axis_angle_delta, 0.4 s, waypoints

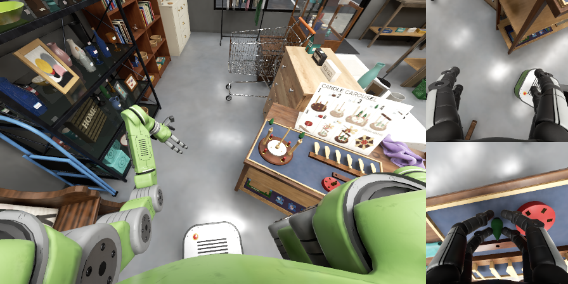R 214 -677 48, 7 -8 -99, 71 71 0, 11, tips 18 -12 147, 18 15 147, -18 16 147, -18 -16 147. L 560 142 128, 19 -42 -89, -88 -47 3, 126, tips 18 74 147, 18 -74 147, -18 -74 147, -18 74 147. Base. Camera 104 -9 739, 57 -5 -82, -10 -100 0

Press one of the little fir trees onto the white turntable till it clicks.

right position: 0.0 0.0 0.0; gripper: 0.0; thumb: 0.0 0.8 0.0; index: 0.0 -0.8 0.0; middle: 0.0 0.0 -0.1; ring: 0.0 0.0 -0.1
left position: 0.0 0.0 0.0; rotation: -0.72 -0.69 0.02 0.1
base: 0.0 0.0 0.0
